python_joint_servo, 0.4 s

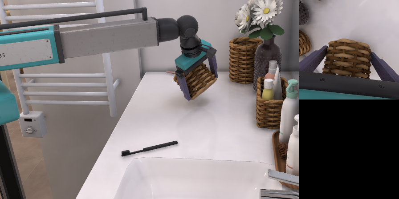R joints -69 90 264 19 -74 66, 278 831 81, -19 37 -91, -4 -93 -37, 125. Torso joints 700. Camera 1232 9 613, -77 48 -42, 56 83 -8
arm.servo_j([-1.205, 1.568, 0.264, 0.332, -1.288, 1.158])
arm.gripper.move(0.125)
torso.move(0.700)

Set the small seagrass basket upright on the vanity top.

arm.servo_j([-1.154, 1.533, 0.259, 0.527, -1.286, 1.310])
arm.gripper.move(0.112)
